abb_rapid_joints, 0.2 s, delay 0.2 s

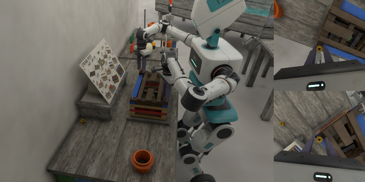R joints 107 47 -96 103 -77 94 -155, 451 -219 187, 0 0 -100, -52 86 0, 47. L joints 101 42 -83 126 106 -97 101, 333 140 193, 0 0 -100, 28 -96 0, 29. Torso joints 314. Base. Camera 548 1055 900, -4 -81 -58, -100 5 -1
T_ROB_R: MoveAbsJ [107.0,47.1,-96.1,103.1,-77.3,93.7,-155.3], vmax, fine, tool0;
T_ROB_R: g_MoveTo 46.6;
T_ROB_L: MoveAbsJ [101.5,42.2,-82.6,125.7,105.7,-97.0,101.3], vmax, fine, tool0;
T_ROB_L: g_MoveTo 28.6;
Set_torso [313.9];
Set_base [0.0,0.0,0.0];

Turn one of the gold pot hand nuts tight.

T_ROB_R: MoveAbsJ [107.1,47.2,-96.1,103.2,-77.4,93.7,-155.1], vmax, fine, tool0;
T_ROB_L: MoveAbsJ [100.8,42.3,-83.1,126.0,104.7,-96.5,101.4], vmax, fine, tool0;
T_ROB_L: g_MoveTo 15.1;
